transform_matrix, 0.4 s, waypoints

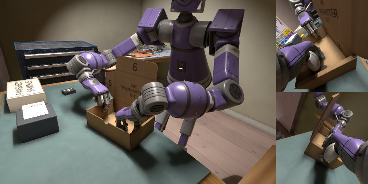R 500 -145 56, 0 21 -98, 0 98 21, 8, tips 15 34 123, 23 57 126, 6 57 126, -10 41 58. L 526 22 30, -8 -3 -100, -1 100 -3, 26, tips 15 -27 125, 24 -67 125, 6 -68 125, -10 -40 66. Base. Camera 917 334 419, -74 -53 -41, -60 80 5
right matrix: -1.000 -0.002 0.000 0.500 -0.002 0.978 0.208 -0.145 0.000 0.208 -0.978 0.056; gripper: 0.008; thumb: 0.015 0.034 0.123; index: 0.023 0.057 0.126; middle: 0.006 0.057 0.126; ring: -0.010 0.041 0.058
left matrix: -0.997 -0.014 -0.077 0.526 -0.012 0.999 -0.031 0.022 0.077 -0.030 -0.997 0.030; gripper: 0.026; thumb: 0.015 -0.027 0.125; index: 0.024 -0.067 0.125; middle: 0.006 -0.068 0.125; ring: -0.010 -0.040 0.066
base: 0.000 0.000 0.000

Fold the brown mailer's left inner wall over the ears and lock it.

right matrix: -1.000 -0.002 -0.002 0.501 -0.003 0.972 0.237 -0.148 0.001 0.237 -0.972 0.059; gripper: 0.000; thumb: 0.019 0.068 0.106; index: 0.019 0.035 0.116; middle: 0.004 0.036 0.114; ring: -0.010 0.042 0.057
left matrix: -0.996 -0.013 -0.084 0.525 -0.009 0.999 -0.040 0.021 0.084 -0.039 -0.996 0.020; gripper: 0.024; thumb: 0.013 -0.028 0.124
